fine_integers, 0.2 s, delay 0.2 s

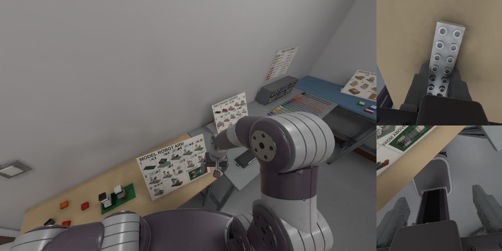R 324 -128 268, 0 0 -100, 0 -100 0, 94. L -44 647 22, 1 0 -100, 96 28 1, 31. Base. Camera 22 2 868, 72 -1 -69, -1 -100 0
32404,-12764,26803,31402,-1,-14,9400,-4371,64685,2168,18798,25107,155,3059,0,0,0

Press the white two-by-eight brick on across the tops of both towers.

32384,-12784,26812,31397,-1,-17,9400,-1403,62819,8681,18607,25261,156,2242,-8,-5,-2
